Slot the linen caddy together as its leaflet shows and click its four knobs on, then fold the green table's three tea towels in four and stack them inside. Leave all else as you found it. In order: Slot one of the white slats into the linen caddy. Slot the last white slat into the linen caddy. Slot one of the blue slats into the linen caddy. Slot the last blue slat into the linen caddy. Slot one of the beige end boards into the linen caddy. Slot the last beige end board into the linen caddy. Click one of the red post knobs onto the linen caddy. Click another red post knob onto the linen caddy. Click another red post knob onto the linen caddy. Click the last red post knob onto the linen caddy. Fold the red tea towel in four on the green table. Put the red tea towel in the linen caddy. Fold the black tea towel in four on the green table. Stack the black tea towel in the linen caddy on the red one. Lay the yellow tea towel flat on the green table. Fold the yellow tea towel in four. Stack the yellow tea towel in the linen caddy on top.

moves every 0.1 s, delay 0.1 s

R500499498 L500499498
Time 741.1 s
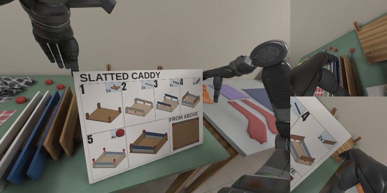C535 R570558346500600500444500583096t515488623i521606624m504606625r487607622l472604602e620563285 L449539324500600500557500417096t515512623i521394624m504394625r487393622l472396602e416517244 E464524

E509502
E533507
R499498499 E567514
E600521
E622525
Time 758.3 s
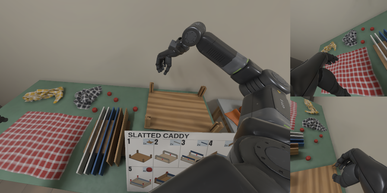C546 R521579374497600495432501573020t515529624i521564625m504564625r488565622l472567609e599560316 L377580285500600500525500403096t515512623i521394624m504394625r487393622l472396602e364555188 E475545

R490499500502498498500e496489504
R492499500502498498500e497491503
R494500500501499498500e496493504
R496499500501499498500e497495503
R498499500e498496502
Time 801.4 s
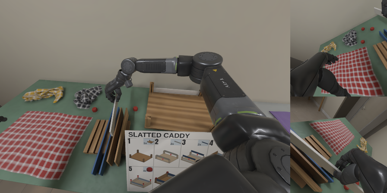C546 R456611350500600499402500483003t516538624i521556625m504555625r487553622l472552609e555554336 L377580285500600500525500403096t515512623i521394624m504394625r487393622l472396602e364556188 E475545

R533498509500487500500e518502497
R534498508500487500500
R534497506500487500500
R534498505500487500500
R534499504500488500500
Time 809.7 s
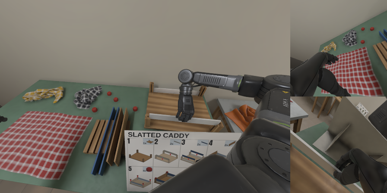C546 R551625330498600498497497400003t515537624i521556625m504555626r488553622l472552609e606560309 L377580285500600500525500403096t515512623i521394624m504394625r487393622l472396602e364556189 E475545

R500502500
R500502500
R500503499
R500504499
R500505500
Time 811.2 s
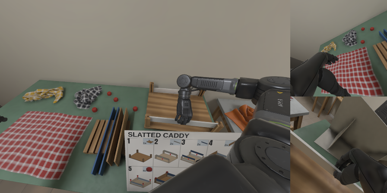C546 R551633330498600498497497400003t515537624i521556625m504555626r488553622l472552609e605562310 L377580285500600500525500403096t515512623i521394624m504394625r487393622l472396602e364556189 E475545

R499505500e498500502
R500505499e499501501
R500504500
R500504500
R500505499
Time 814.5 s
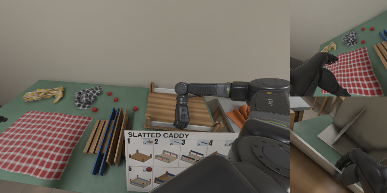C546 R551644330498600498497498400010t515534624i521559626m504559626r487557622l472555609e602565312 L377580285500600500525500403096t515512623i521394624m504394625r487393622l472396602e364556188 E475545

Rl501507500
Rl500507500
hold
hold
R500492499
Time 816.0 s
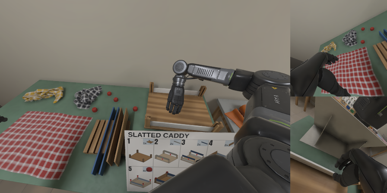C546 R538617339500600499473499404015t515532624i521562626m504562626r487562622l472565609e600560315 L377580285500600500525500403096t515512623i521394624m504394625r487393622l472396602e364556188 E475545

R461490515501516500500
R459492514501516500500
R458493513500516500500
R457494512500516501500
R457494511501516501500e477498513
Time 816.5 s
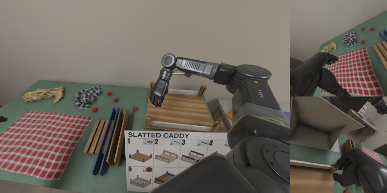C546 R517613346501600499447499415015t515532624i521562626m504562626r487562622l472565609e588559324 L377580285500600500525500403096t515512623i521394624m504394625r487393622l472396602e364556188 E475545

R457496509501516500500e477496512
R457497508500516500500
R458498505500516501500
R457499501501516501500
R458500497501516500500
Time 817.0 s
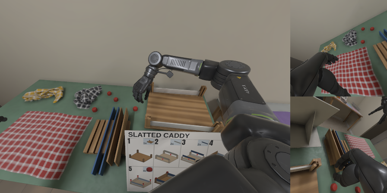C546 R493611351500600499424500435015t515532624i521562626m504562626r487562622l472565609e576558330 L377580285500600500525500403096t515512623i521394624m504394625r487393622l472396602e364556188 E475545

R458500493501515500500e479496507
R458501489501514501500e480494506
R459501486501513501500
R459501483500514501500
R460502482500514501500
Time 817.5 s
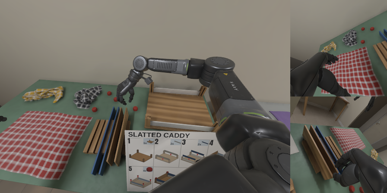C546 R473612347500600500411500454015t515532624i521562626m504562626r487562622l472565609e565557334 L377579285500600500525500403096t515512623i521394624m504394625r487393622l472396602e364556189 E475545

R462502480500514500500
R462502478501515500500e474489503
R465503475501516501500e475485502
R470504474500516501500
R476508473500515501500
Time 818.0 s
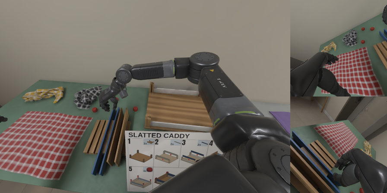C546 R450614336500600500401500483015t515532624i521562626m504562626r487562622l472565609e551553336 L377580285500600500525500403096t515512623i521394624m504394625r487393622l472396602e365556188 E475545

R483511474500514501500
R489522474500511500500
R492531476500507500500
R495534480500504500500
R497532483500503500500
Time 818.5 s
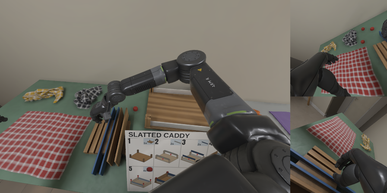C546 R442624324500600500400500501015t515532624i521562626m504562626r487562622l472565609e541552336 L377580285500600500525500403096t515512623i521394624m504394625r487393622l472396602e365556189 E475545

R498525487500503501500e492516499
R500517491
R501508495500501500500
hold
hold
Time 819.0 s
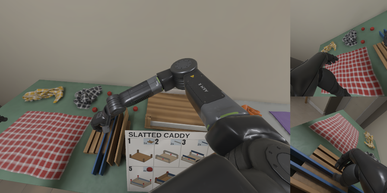C546 R441636318500600499400500505015t515532624i521562626m504562626r487562622l472565609e537559336 L377580285500600500525500403096t515512623i521394624m504394625r487393622l472396602e365556189 E475545

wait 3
R503499500
hold
R502499499
hold
hold
R501500500
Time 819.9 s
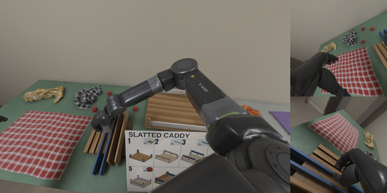C546 R441635318500600499400500506015t515532624i521562626m504562626r487562622l472565609e537559336 L377580285500600500525500403096t515512623i521394624m504394625r487393622l472396602e365556189 E475545

R501502500
R501504499
R501505499
R502505499
R502505500
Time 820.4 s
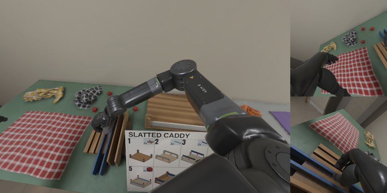C546 R441638318500600499400500506015t515532624i521562626m504562626r487562622l472565609e537561336 L377580285500600500525500403096t515512623i521394624m504394625r487393622l472396602e365556189 E475545

R501505500
R501505500
R501505499
R501504499
R501504499
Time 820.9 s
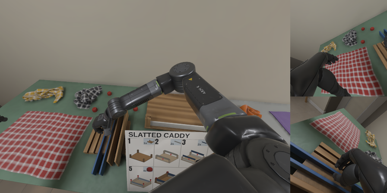C546 R441640318500600499400500505015t515532624i521562626m504562626r487562622l472565609e536563335 L377580285500600500525500403096t515512623i521394624m504394625r487393622l472396602e365556189 E475545

R502505500
R502505500
R501505500
R501505500
R501505499
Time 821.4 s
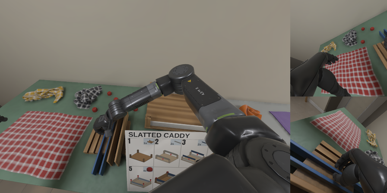C546 R441644318500600499400500506015t515532624i521562626m504562626r487562622l472565609e536565335 L377580285500600500525500403096t515512623i521394624m504394625r487393622l472396602e365556189 E475545

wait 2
R502499500
hold
Rt500502500i500497499m500497499r500497500l500497500
Rt500505500i500494499m500494499r500494500l500495500
Ri500495500l500495500
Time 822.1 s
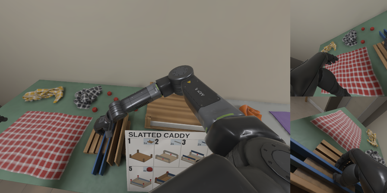C546 R441645318500600499400500505014t515532624i521561625m504562626r487562622l472564609e536566335 L377580285500600500525500403096t515512623i521394624m504394625r487393622l472396602e365556189 E475545

Rt500504500i500496500m500495500r500494500l500495500
Rt500504500i500501500m500496500r500494500l500495500
Rt501505498i500498499m500500499r500498499l500495500
Rt501512496i500495498m500499499r501497499
Rt502517493i499492497m500497498r501495498
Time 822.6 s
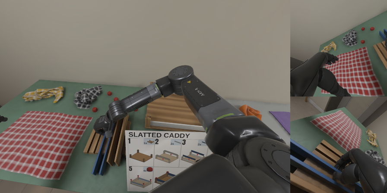C546 R441645318500600499400500505006t515536625i521557625m504556626r487555623l472556609e536566335 L377580285500600500525500403096t515512623i521394624m504394625r487393622l472396602e365556189 E475545

Rm500496498r501496498
Ri499492497m500495498
Rr501495498
Rr500496498
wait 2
R501493500
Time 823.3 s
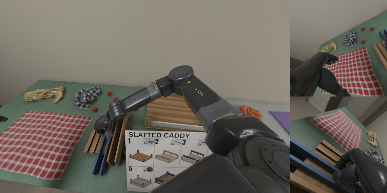C546 R441645318500600499400500505003t515538624i520556625m504556625r487556622l472554609e536566335 L378580285500600500525500403096t515512623i521394624m504394625r487393622l472396602e365556189 E475545

R501486500
R501478500e501483502
R501472500
R500468502
R498466503t500514495i500490497r501499500
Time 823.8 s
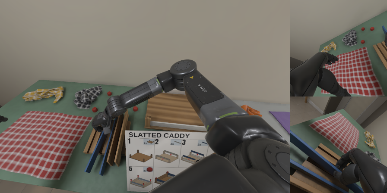C546 R441636318500600499400500505003t516538623i520557625m504556625r487554621l472554609e537561336 L377580285500600500525500403096t515512623i521394624m504394625r487393622l472396602e365556189 E475545

R497466508
R497468512
R500470517500498500500
R505473521500496500500
R511478525500495500500e513489500
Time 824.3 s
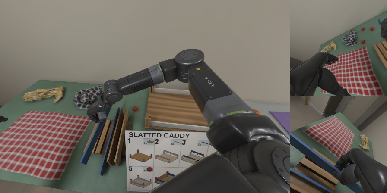C546 R440621323500600500400500504003t515538624i521556625m504556625r488554621l472554609e538551336 L377580285500600500525500403096t515512623i521394624m504394625r487393622l472396602e365556189 E475545

R515483526500494500500 Le500500499
R519486527500494500500
R520486527500494501500
R522491526500495500500
R523492525500494500500
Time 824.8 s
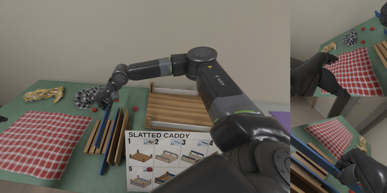C546 R448612338500600499400500493003t515538624i521556625m504556625r488554621l472554609e548549336 L377580285500600500525500403096t515512623i521394624m504394625r487393622l472396602e365556188 E475545

R524493522500492500500
R526495519500491500500
R528497516500489500500
R529497514500487500500
R531497513500486500500e514506498
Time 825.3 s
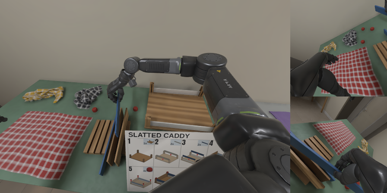C546 R461610349500600499403500477003t515538624i521556625m504556625r488554621l472554609e557554335 L377580285500600500525500403096t515512623i521394624m504394625r487393622l472396602e365556188 E475545

R533498512500486500500e516503497
R534498510500486500500e515503497
R534498509500487500500e514504497
R534498508500487500500e515503496
R535499506500487500500e513502497
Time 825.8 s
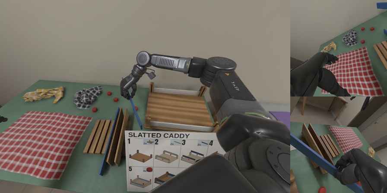C546 R478609355500600499411499454003t515538624i521556625m504556625r488554621l472554609e566557334 L377580285500600500525500403096t515512623i521394624m504394625r487393622l472396602e364556188 E475545

R536499504500487500500t499514495e515500496
R536498502500486500500e515502495
R535498499500486499500e514502495
R534499497500486499500e515499494
R535500494500486500500
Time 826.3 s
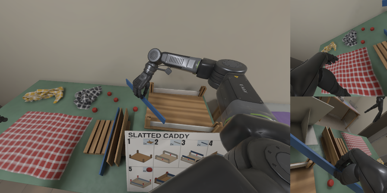C546 R496609356500600500426500433003t515538624i521556625m504556625r488554621l472554609e573558331 L377580285500600500525500403096t515512623i521394624m504394625r487393622l472396602e364556188 E475545

R534499492500486500500
R534500490500487499500
R534500489500487499500
R534501488500487500500
R532501487500487500500
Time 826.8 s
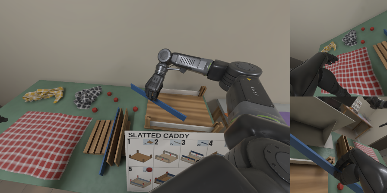C546 R512610352500600500442500418003t515538624i521556625m504556625r488554622l472554609e583558327 L377580285500600500525500403096t515512623i521394624m504394625r487393622l472396602e364556188 E475545

R532501486500487500500
R532501485500487500500
R531502484499487499500e516497490
R531503483499487499500e516496489
R531503483500487500500
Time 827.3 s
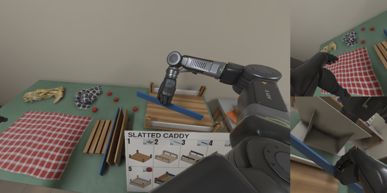C546 R529611345500600500463500407003t515538624i521556625m504556625r488554622l472554609e593558321 L377580285500600500525500403096t515512623i521394624m504394625r487393622l472396602e364556188 E475545

R530504483500487500500
R529507482499488500500
R526508481499489500500
R524509481499490500500
R520508483499491500500
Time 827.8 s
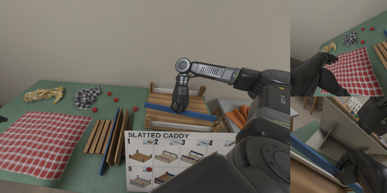C546 R544614335499600499486499401003t515538624i521556625m504556625r488554622l472554609e602558313 L377580285500600500525500403096t515512623i521394624m504394625r487393622l472396602e364556188 E475545

R516506487499493499500t499514495i500490495r500499500
R511505490499495499500
R506502495
hold
R500499500
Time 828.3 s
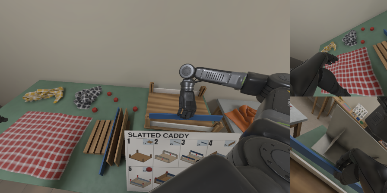C546 R552618329500600498497498400003t515537624i522555624m504556625r488555622l472554609e606558309 L377580285500600500525500403096t515512623i521394624m504394625r487393622l472396602e364556188 E475545

hold
Ri499491497r500498499
hold
hold
hold
hold
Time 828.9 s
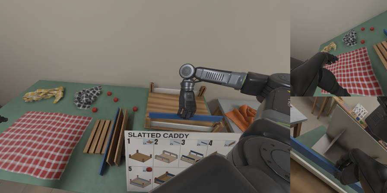C546 R551618329500600498497498400003t515537624i522556625m504556625r487555622l472554609e607558309 L377580285500600500525500403096t515512623i521394624m504394625r487393622l472396602e364556188 E475545

R499500500
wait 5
R500500500
R500500500501501500500
R500500500501502500500
R500500500500502500500
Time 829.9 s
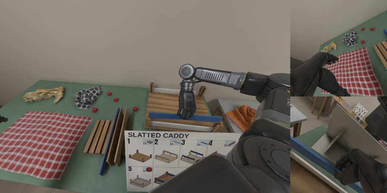C546 R551618329500600498496498400003t515537624i522556625m504556625r487555622l472554609e606558309 L377580285500600500525500403096t515512623i521394624m504394625r487393622l472396602e364556188 E475545

R501501500500502500500
R501501500501502500500
R501501500501502500500
R500502500
R500503500
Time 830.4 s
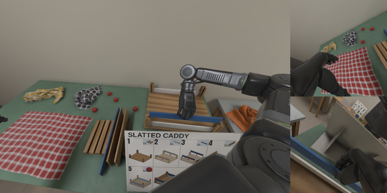C546 R552619329500600499492499400003t515537624i522556625m504556625r487555622l472554609e607558308 L377580285500600500525500403096t515512623i521394624m504394625r487393622l472396602e364556188 E475545

R500503500
R500502500
R500501500
hold
hold
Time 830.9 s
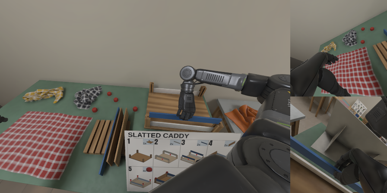C546 R552621329500600499492499400003t515537624i522556625m504556625r487555622l472554609e607559308 L377580285500600500525500403096t515512623i521394624m504394625r487393622l472396602e364556188 E475545

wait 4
R500500499500501500500
hold
R501501500
R501502500
R500502500
